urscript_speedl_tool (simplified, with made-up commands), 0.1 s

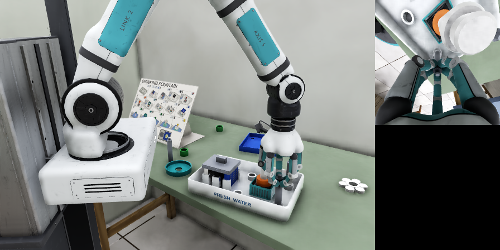R 231 405 663, 1 100 -1, 84 -1 -54, 13, tips 0 -14 145, 13 -4 145, 9 11 145, -9 12 145, -14 -4 145. Base. Camera 506, -1 34 94, 100 4 0

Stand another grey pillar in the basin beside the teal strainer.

speedl(in_tool([0.001, 0.002, 0.016, 0.00, 0.00, 0.00]), a=5)
rq_move(228)
set_thumb([0.000, 0.000, 0.000])
set_index([0.000, 0.000, 0.000])
set_middle([0.000, 0.000, 0.000])
set_ring([0.000, 0.000, 0.000])
set_little([0.000, 0.000, 0.000])
set_base([0.000, 0.000, 0.00])
